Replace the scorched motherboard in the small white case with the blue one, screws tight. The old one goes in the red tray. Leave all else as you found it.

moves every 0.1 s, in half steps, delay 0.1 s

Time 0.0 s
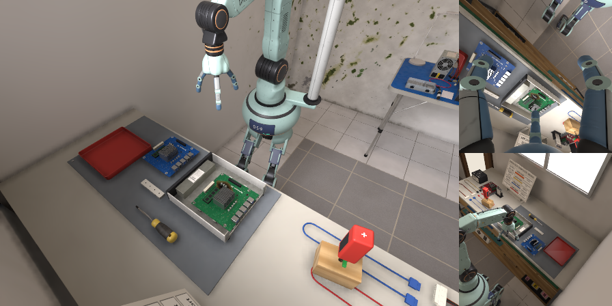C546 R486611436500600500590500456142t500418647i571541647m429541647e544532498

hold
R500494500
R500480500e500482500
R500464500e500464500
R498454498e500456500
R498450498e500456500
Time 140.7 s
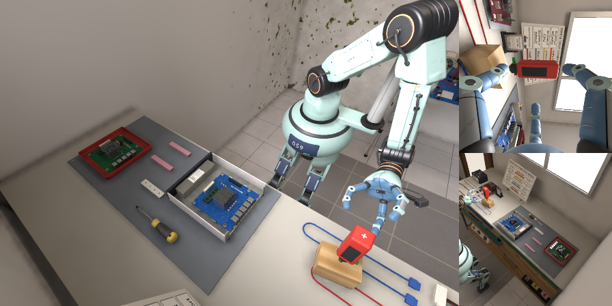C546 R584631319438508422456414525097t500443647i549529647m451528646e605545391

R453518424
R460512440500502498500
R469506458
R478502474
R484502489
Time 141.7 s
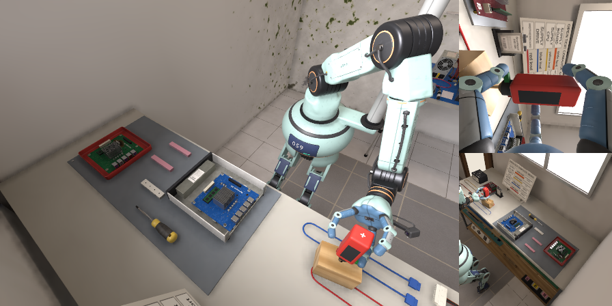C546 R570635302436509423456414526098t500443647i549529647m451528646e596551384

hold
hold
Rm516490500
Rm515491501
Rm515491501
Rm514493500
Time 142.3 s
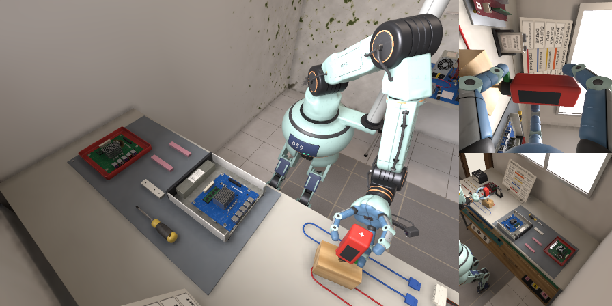C546 R569635302436509423456414527089t500443646i549529647m463521647e596551384

Rm513493499
Rm511494499
Rm514492498
Rm514491497
Rm514491496
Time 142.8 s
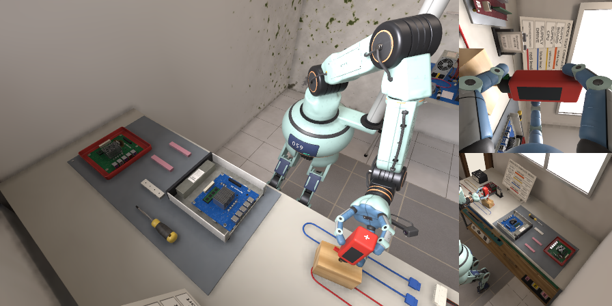C546 R569635302436509424456414526078t500443647i550528647m476514647e596551384

Rm513491495
Rm511492495
Rm508493495
Ri498501500m506495496
R505500495i499500500m502498499
R510500492t500499500i501501500m499501501
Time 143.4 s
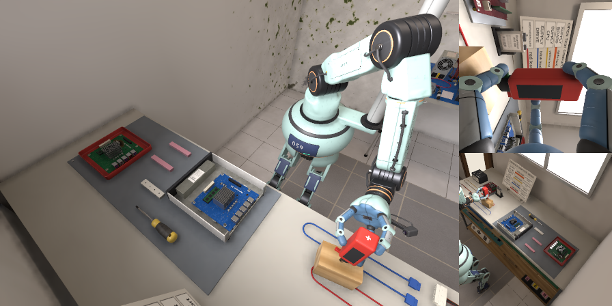C546 R569635302436509424457414526077t500443646i552527647m479512646e596551384

R512500490t500496500i503502500m498501501
R510500492t500494500i505503500m497502500
R505500495t500497500i503503500m486507499
Rt500503500i498501500m474514497
Rt500506500i494499500m472515496
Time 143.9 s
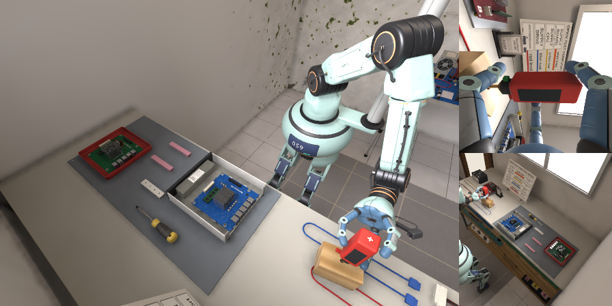C546 R571635301436509424457414526090t500438647i555529647m471517648e597552383

Ri493497500m485509498
R505500507t500505500i495498500m498501500
R531490540t500502500i499500500
R556478571504496499500t500509500i490495500m514492501
R551468566522480490500t500501500i498499500m503498501
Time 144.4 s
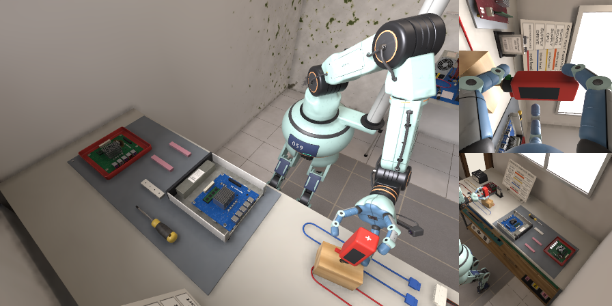C546 R574634304436509423456414526096t500445647i549528647m450529646e599550385

R527464542540462481500t500509499i485491499m514492499
R509458528550450481500t500497500i503501500m496502500
R504452521554442485500t500497500
R503448517552438495500
R502446513548434505500
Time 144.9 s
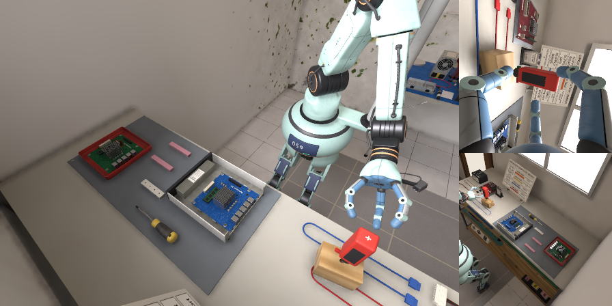C546 R583625316470544416445419477085t500449646i543525647m457525647e589526416

R499444506546432513500t500499500i501501500m499501500
R495448503545434518500
R492450499547434523500
R489454494546436527500
R481464482548436529500
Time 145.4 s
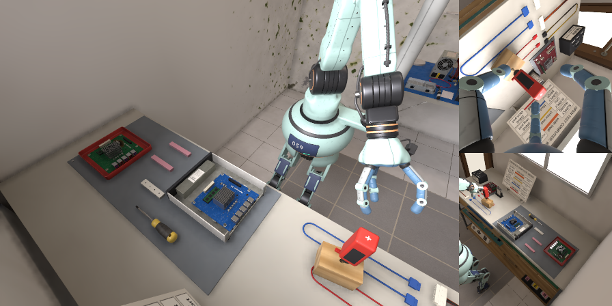C546 R584612319508577437488438423091t500446646i546527647m453527647e583521433

R476476473550440529500
R474490467551444530500
R473502460551448530500
R463514448544460524500
R456522441532474516500
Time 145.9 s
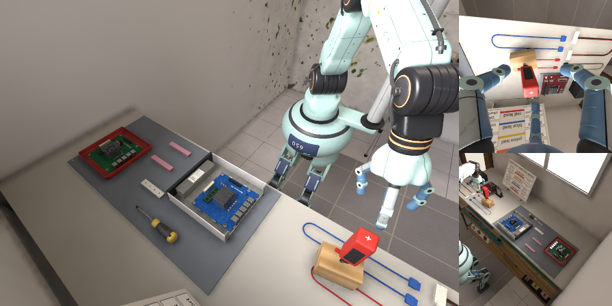C546 R577607313507599484547483413091t500446646i546527647m453527647e581531408

R470516462517486509500
R490506488
hold
hold
hold
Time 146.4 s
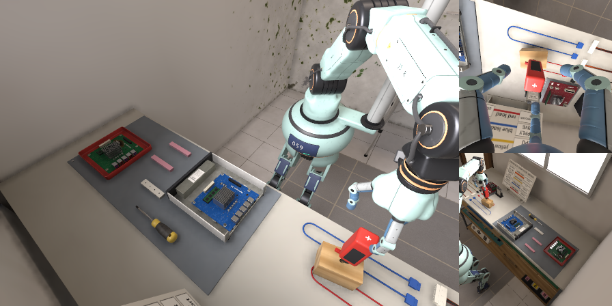C546 R571610306500600500558500418091t500446646i546527647m453527647e581544392

hold
hold
hold
R490530488500498500500
R482562476500496500500
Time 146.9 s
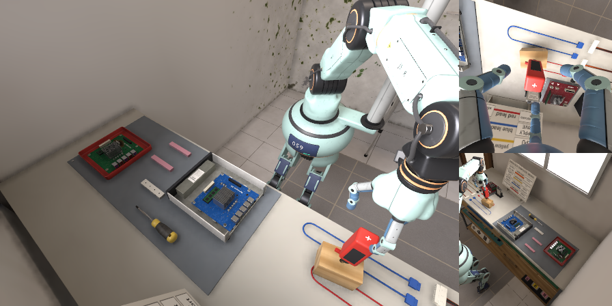C546 R571610305500600500558500419091t500446646i546527647m453527647e581544392

R485582481500494500500
R495584493500494500500
R500576502
R500564502
R500544500
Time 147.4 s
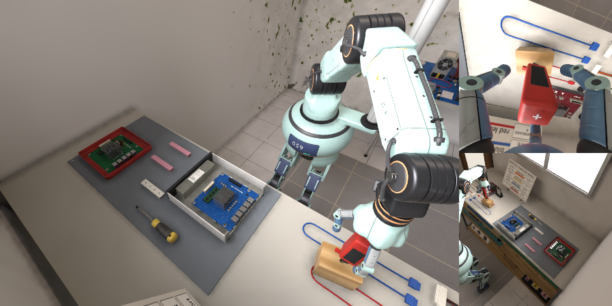C546 R568632302500600500561500421091t500446646i546527647m453527647e579550386

R500530500
R500522500
R500514500
R500508500
hold
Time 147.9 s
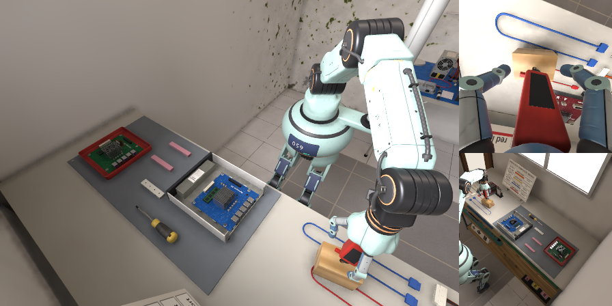C546 R568638302500600500561500421091t500446646i546527647m453527647e578552385

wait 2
Rt500505500i496498500m504497500
hold
Rt500505500i496498500m504497500
Rt500505500i496498500m504498500
Rt500505500i496498500m505498500
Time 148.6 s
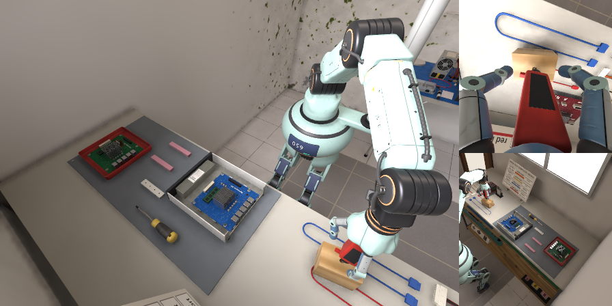C546 R568639302500600500561500421083t500451647i543525647m457525647e578552385

Rt500505500i496497500
Rt500505500i496497500m504498500
Rt500505500i496497500m504497500
Rt500505500i495498500m504497500
Rt500505500i495498500m504497500
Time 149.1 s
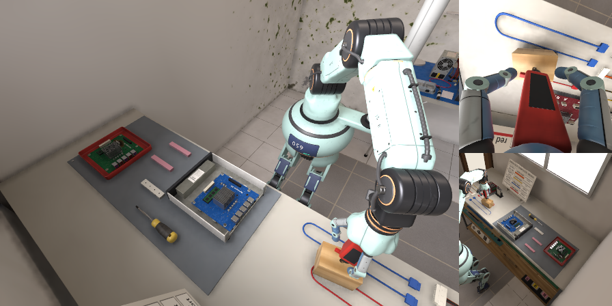C546 R568639302500600500561500421070t500458647i538522647m462522647e578552385

Rt500505500i495498500m505498500
Rt500505500i495497500m505498500
Rt500505500i495497500m505498500
Rt500505500i495497500m504497500
Rt500505500i495497500m504497500
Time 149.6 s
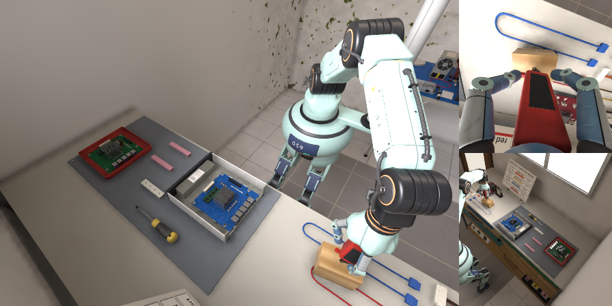C546 R568639302500600500561500421055t500466647i531518647m469518647e578552385

Rt500505500i495497500m504497500
Rt500505500i500499500m505497500
Rt500500501m505498500
Rt500504498i493496497m506497498
Rt500512495i481489492m515491493
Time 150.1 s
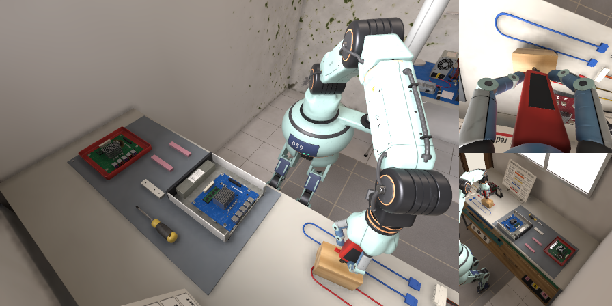C546 R568638302500600500561500421046t500471647i529516647m474515647e578552385

Rt500521491i471484486m523486488
Rt500522490i471484485m526485486
Rm525487487
R500492500t500521491m526487487
R500480500i473483486
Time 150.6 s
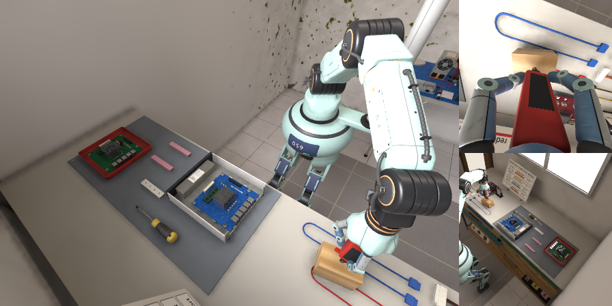C546 R568639302500600500561500421042t500473646i526516646m474514646e578552385

R500462500
R500444500
R500432500
R500432500
R500444500
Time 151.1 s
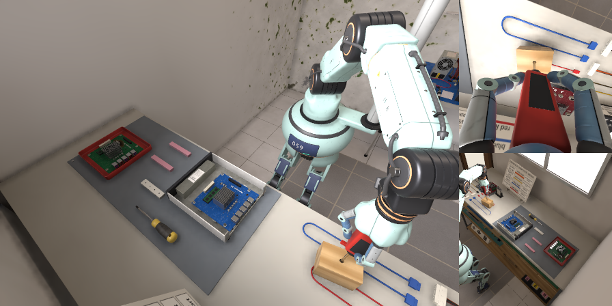C546 R568625302500600500561500421042t500473646i526516646m475514646e579549387

R500458500m526488486
R483474505
R456488518
R428494529
R410496538500502498500
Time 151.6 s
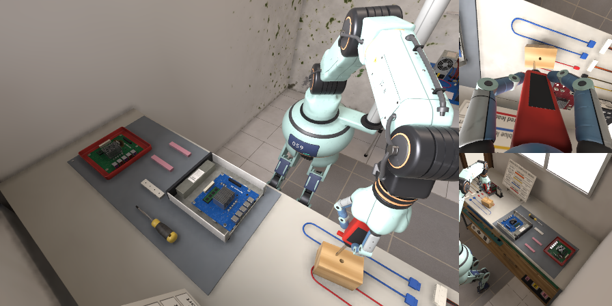C546 R562618305500600500561500421042t500473646i527515646m475514646e577547389

R401496541
R401496543498500500500
R399496542
R399496542500502500500
R399498540500502500500m526488487
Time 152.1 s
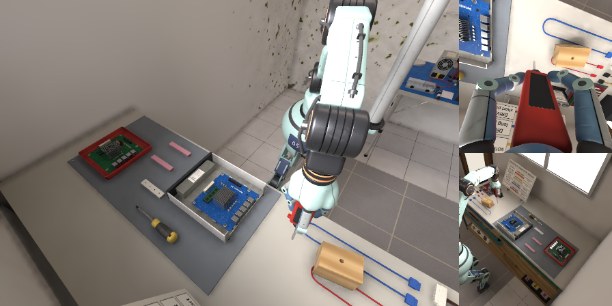C546 R535617317501600499561498420042t500473646i527515646m475514646e567543396

R401498541
R399496542
R399496542500502500500
R401498541
R401500541
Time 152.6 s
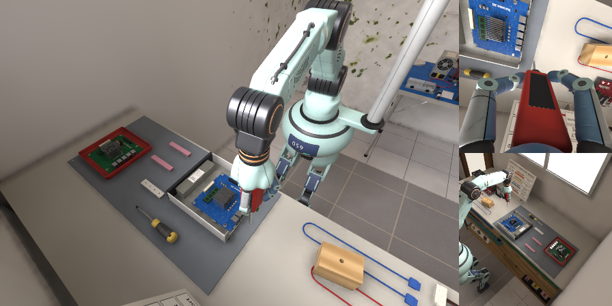C546 R507617328502600499560498420042t500473646i527515646m475514646e555546400

R418522536
R445562524
R474570511
R491548504
R500522502
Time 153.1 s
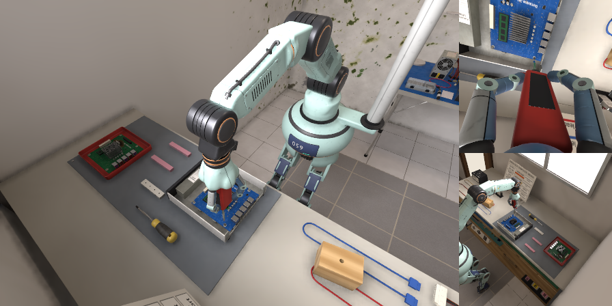C546 R490629335502600499560498420042t500473646i527515646m475514646e546552400

R502508500498502500500
hold
Rm526489487
hold
hold
hold
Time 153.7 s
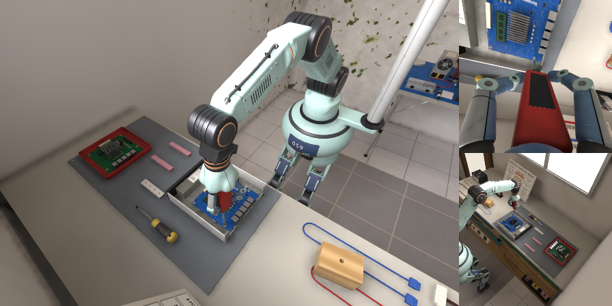C546 R491631335502600498559497419042t500473646i527515647m476515646e545552400

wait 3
R501504504
R503512507
R503514505
R502514500
R500514500
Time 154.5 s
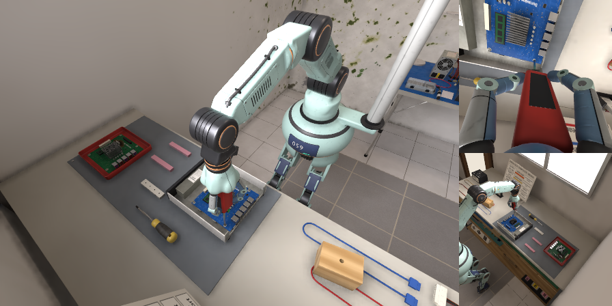C546 R491633336502600498559497419042t500473646i527515647m476515646e545552401

R500516500
R500516500
R500516500
Rt501519492i471484485m524488488
hold
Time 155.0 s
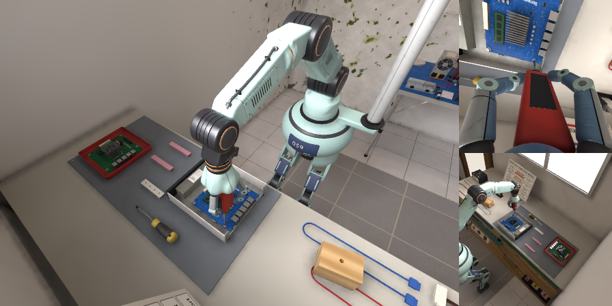C546 R491634336502600497559497419041t500474645i528515646m477515645e545552400

hold
hold
hold
hold
hold
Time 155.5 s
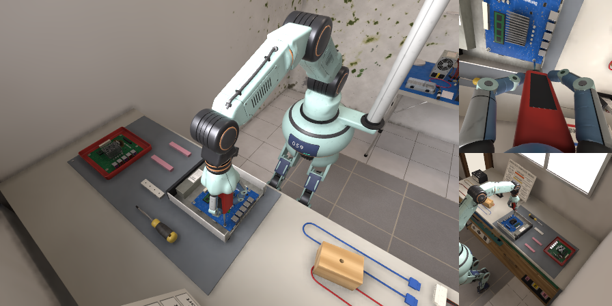C546 R491634336502600498559497419041t500474645i528515646m476515645e545552400

hold
hold
Rt501519492i470485485m523487489
hold
hold
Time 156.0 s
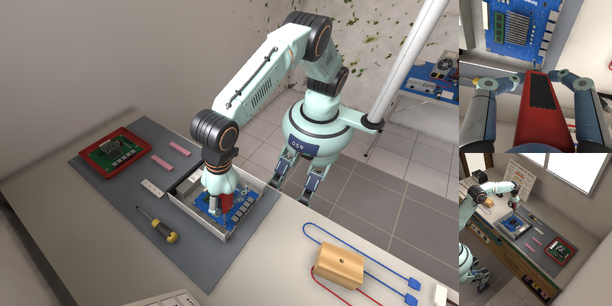C546 R491634336502600498559497419041t500474645i528516646m476515645e545552400

R500514500
hold
hold
hold
hold
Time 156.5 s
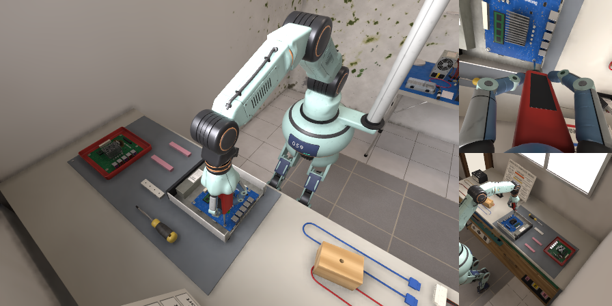C546 R491634336502600498559497419041t500474645i527516646m476515645e545552400

R500514502t501518492m523488489
Rt501518492
R500514500t501518492
Rt501518492
Rt501518492m523489489
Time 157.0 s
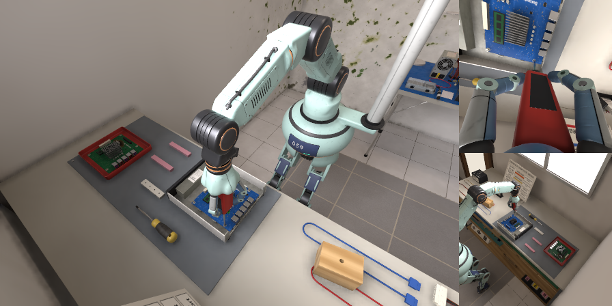C546 R491635336502600497559497419041t500474645i527516646m476515645e545552400

Rt501518492
Rt501518492
R500514500t501518492
Rt501518493
Rt501518493
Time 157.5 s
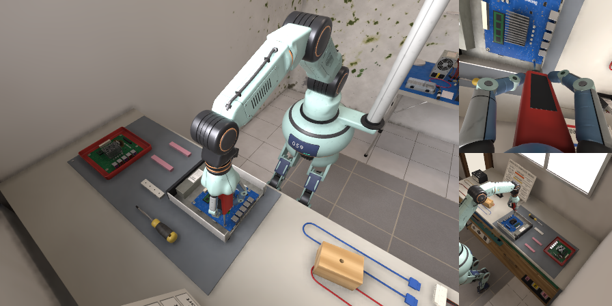C546 R491635336502600497559497419041t500474645i527516646m475515645e545552400

Rt501518493
Rt501518492
Rt501518493
Rt501518493i470485485
Rt501518493i469486485m522487490
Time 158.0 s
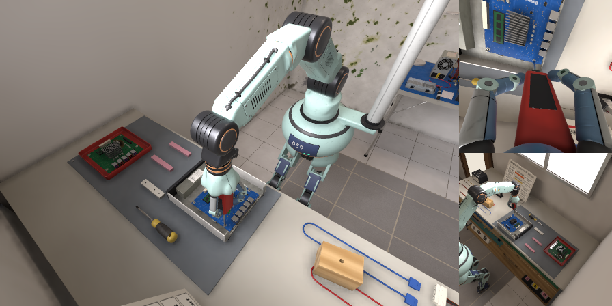C546 R491635336502600498559497420042t500474645i529515646m477517645e545552400

Rt502518493i468487485m520485490
R502512502t502517493
Rt502517493i465489485m518482490
Rt502517493i464491485m517481490
Rt502517493
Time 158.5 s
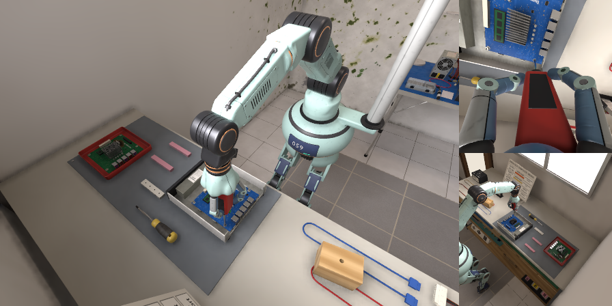C546 R491635336502600497560497420042t500474645i531513646m480519645e545552400

Rt502517493m517480490
Rt502517493i464492485
Rt502517493
Rt502517492i463493484m517479489
R502510502502502498500t502517492
R500506502502492498500t502517493i463493484
R500502502502484498500t502517493i463493484m517478489
R500496502500478500500t502517493
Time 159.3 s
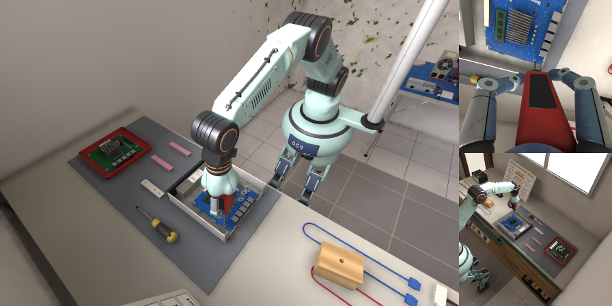C546 R491635336502600498564497423042t500474645i530515646m478517645e545552400

R500494502500472500500t502517493
R498496502500470500500t502518493i465489483m521482488
R498496502500468500500t502518492i467487482m524484487
R498496502500466500500t502518492i469485482m526487487
R500496500502472500500t502518492i472482483m528490487
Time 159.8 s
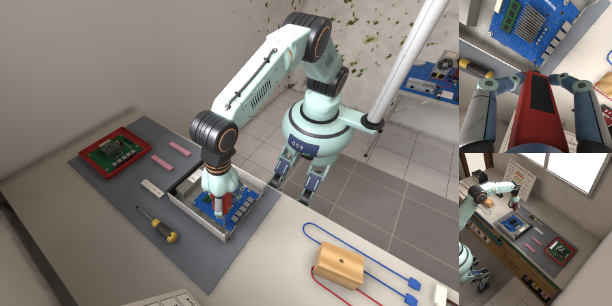C546 R491635336502600498583497445042t500474646i521520646m470510646e545553400

R500496500502484500500t501518493m529491488
R500498500500496500500t501518493i473481484m530492488
Rt501518493i474481485
Rt501518492i475481485m530492487
hold
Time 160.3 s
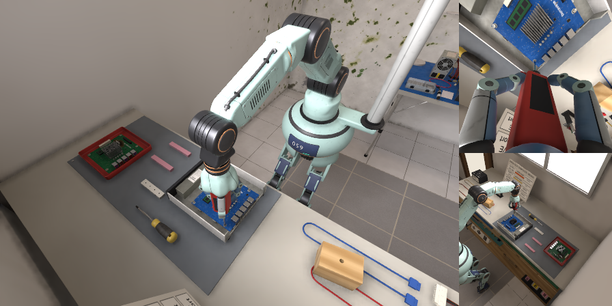C546 R491634336502600499590497457042t500474646i522519646m471511646e545553400

R502496500t501518492i475481485m530493487
R500494500
R500494500
Rt501518492i475481485m529493487
hold
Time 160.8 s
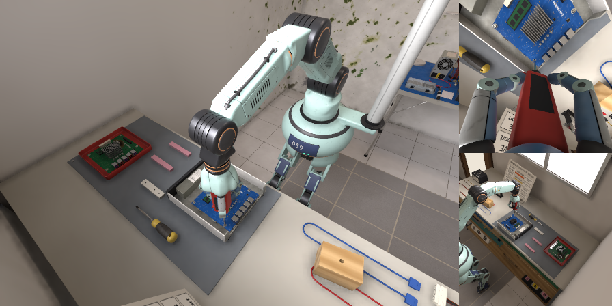C546 R491634336502600499590498457042t500474646i524518646m472513646e545553400

hold
R500484500
R495470505500502500500
R469468525500516500500t501518492m527492488
R439474546500530498500
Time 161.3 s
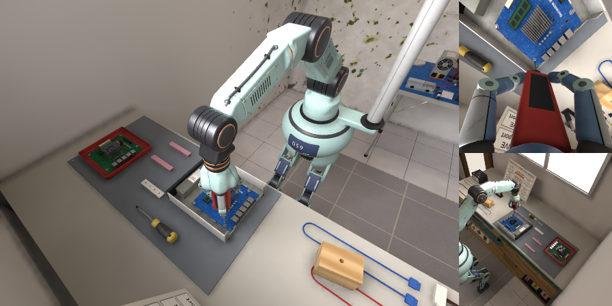C546 R490631336502600499590498456042t500474646i526517646m474514646e545552400

R422486559500538498500
R417496562500538500500
R420498561500536500500
R426500558502534500500
R450514540502526500500
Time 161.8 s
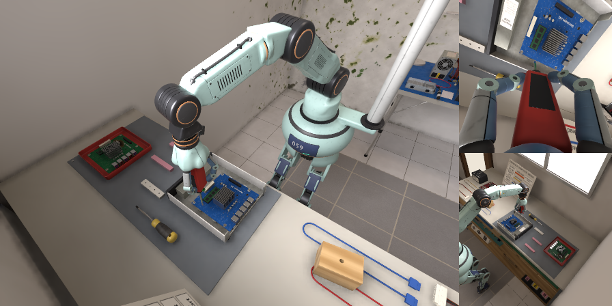C546 R471627351503600498571497429042t500474646i527516646m475515646e536556407

R476524518500518500500
R493516505
hold
hold
Rt501518492m526492489
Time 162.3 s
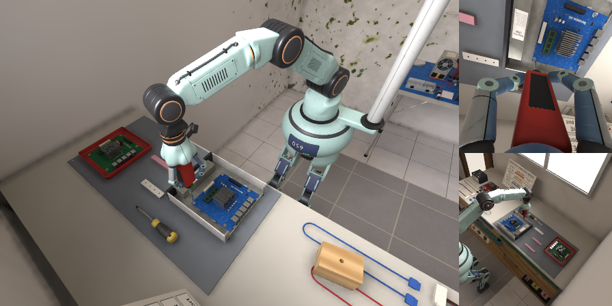C546 R463631357503600498560497420042t500474646i527516646m475515646e531559408

hold
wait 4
R502504502
R501508504
R499510504
R500512502
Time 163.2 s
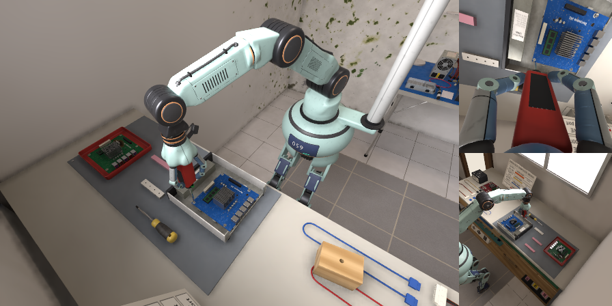C546 R464632357503600499560497420042t500474646i527516646m475515646e531558408

R500516500
R500516500
R500516500t501517492m525492489
R500516500t501517493
Rt501516493
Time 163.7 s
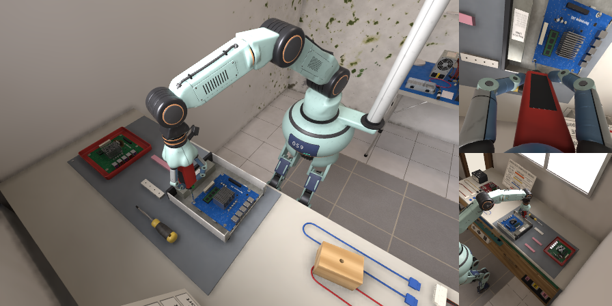C546 R464634358503600498560497420042t500475645i528516646m476516645e531559408

Rt501516493m523490490
Rt501516493i470484485
Rt501516493
Rt501516493i469484485
Rt501516493
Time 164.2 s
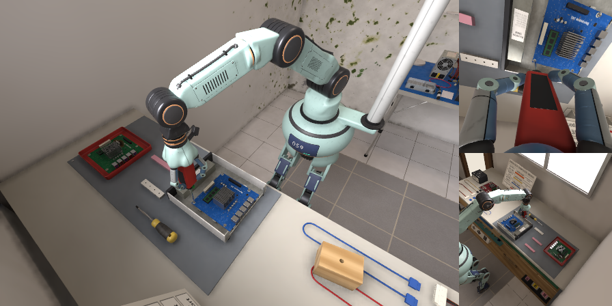C546 R464634358503600498560497420042t500475645i528516646m477517645e531559408

Rt501516493
Rt501516493i469484485
Rt501516493
R500514500t501516493
Rt501516493m523489490
